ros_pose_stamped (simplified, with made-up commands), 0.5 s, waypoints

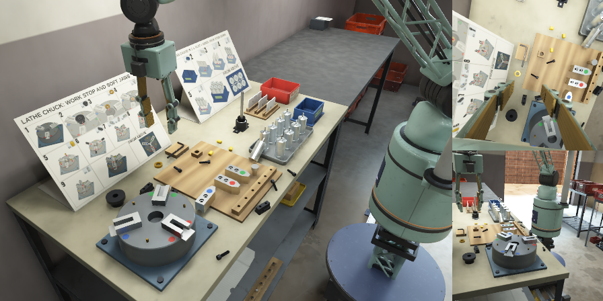R 733 539 196, -1 -2 -100, -99 -13 2, 74. Base. Camera 94 1133 701, 45 -67 -58, -83 -56 1
pose: {position: {x: 0.7328, y: 0.5390, z: 0.1965}, orientation: {x: 0.751, y: -0.661, z: 0.003, w: 0.014}}
gripper: {position: 0.0735}
base: {forward: 0.0000, left: 0.0000, turn_left: 0.000}

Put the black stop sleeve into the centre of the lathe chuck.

pose: {position: {x: 0.7524, y: 0.7131, z: 0.1567}, orientation: {x: 0.612, y: -0.791, z: 0.001, w: -0.001}}
base: {forward: 0.0000, left: 0.0002, turn_left: 0.000}
